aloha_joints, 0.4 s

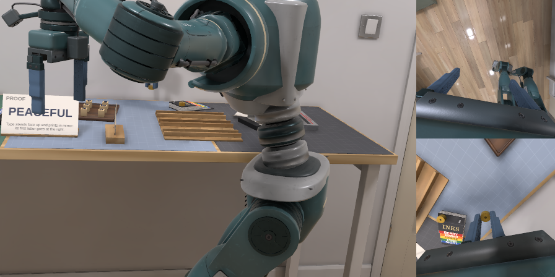R joints 73 55 -68 46 -103 89 -94, 530 -547 895, 0 -1 -100, 99 -11 1, 20. L joints 57 97 -37 133 -74 102 -140, 276 366 1044, 0 0 -100, 0 -100 0, 110. Torso joints 383. Base. Camera -255 1132 1264, 30 -91 -29, -94 -34 8
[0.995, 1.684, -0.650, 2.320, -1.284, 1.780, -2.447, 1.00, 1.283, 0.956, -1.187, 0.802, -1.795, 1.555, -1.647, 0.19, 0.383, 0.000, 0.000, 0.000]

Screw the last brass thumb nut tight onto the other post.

[0.995, 1.685, -0.650, 2.320, -1.284, 1.780, -2.447, 1.00, 1.254, 1.073, -1.191, 0.963, -1.750, 1.569, -2.134, 0.00, 0.383, 0.000, 0.000, 0.000]
